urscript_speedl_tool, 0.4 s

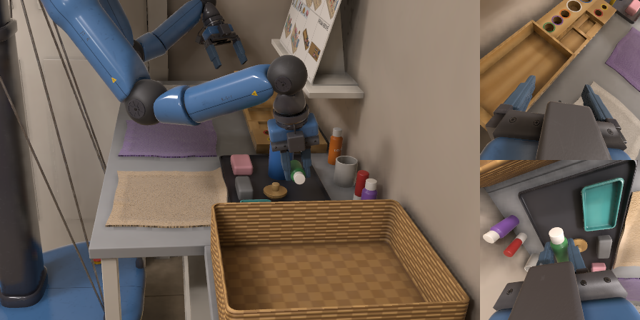R 140 524 1084, 18 97 16, -98 19 -6, 30. L -11 498 1825, 41 75 -53, -79 0 -61, 94. Base. Camera 624, 2 42 91, 100 -4 0

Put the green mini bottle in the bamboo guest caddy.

speedl(in_tool([-0.062, 0.041, -0.061, 0.24, 0.30, -0.56]), a=5) # right
rq_move(186) # right
speedl(in_tool([0.000, 0.000, 0.000, 0.00, 0.00, 0.00]), a=5) # left
rq_move(0) # left
set_base([0.000, 0.000, 0.000])
